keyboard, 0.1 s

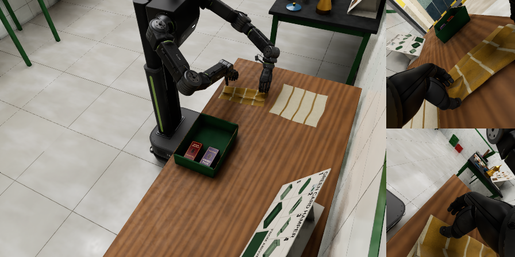R 128 1227 1429, 0 100 0, 45 0 90, 37, tips 13 14 104, 17 64 105, 3 64 105, -10 65 102, -23 66 92. L 310 1228 1359, 0 100 0, 35 0 94, 37, tips 12 -14 104, 17 -64 105, 3 -64 106, -10 -65 102, -23 -67 92. Base. Camera 2075, -5 75 66, 100 7 0

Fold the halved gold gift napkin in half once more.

R> f5 L> f6
